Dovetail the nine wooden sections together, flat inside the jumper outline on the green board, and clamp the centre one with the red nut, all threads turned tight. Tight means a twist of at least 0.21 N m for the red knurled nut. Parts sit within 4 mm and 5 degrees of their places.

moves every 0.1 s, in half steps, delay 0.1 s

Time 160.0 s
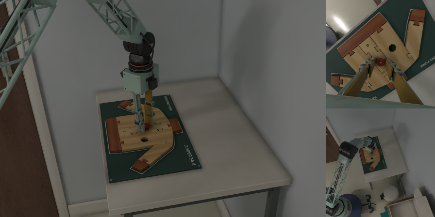C532 R475714566500600500556500583042e432545495

R501458502500500500540
R502440506504500498540
R507416510510500493540
R511404517519500488540
R516404528525500483540
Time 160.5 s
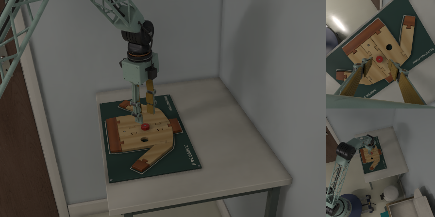C532 R476701567502600504556495583073e428537489

R525410537531500480540
R527428543531500480540
R529444542529500481540
R525462539523500484540
R520474533519500488531
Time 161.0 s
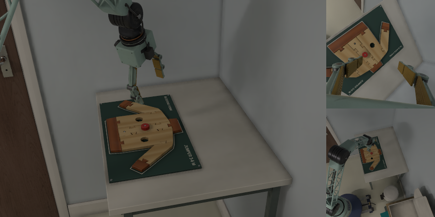C532 R482679577518594530553465577145e420522476

R515486524514500492500
R510494513508500494500
R505496507505500496500
hold
hold
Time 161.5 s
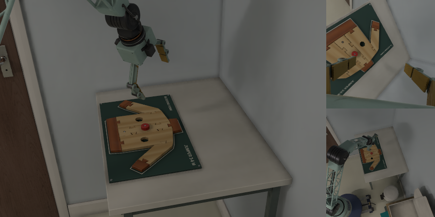C532 R485675582525589539550454573176e419521474

hold
hold
hold
hold
hold
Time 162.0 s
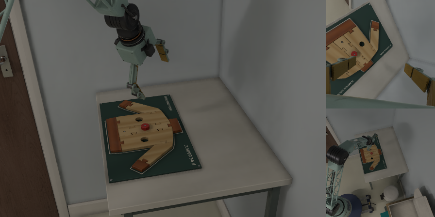C532 R485675582525588539550453573176e419521474

hold
hold
hold
hold
hold
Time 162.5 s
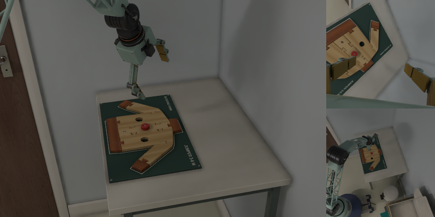C532 R485675582525588539550453573176e419521474

done
